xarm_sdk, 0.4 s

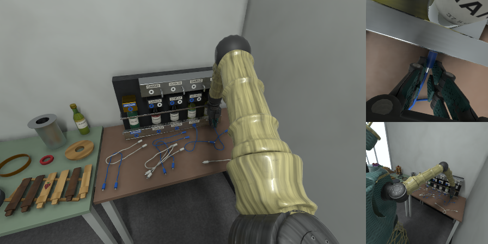R 658 -840 42, 1 -10 -99, -43 -90 9, 14. Base. Head -42 37. Camera 114 -59 761, 59 -53 -60, -67 -74 0
arm.set_servo_cartesian([658.3, -839.8, 41.6, 174.8, -3.0, -25.1])
arm.set_gripper_position(102)
base.move(0.0, 0.0, 0.0)
head.move(-42.1, 37.0)

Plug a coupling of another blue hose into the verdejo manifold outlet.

arm.set_servo_cartesian([672.7, -845.7, 42.9, 174.4, -4.5, -25.1])
arm.set_gripper_position(0)
head.move(-41.9, 37.0)
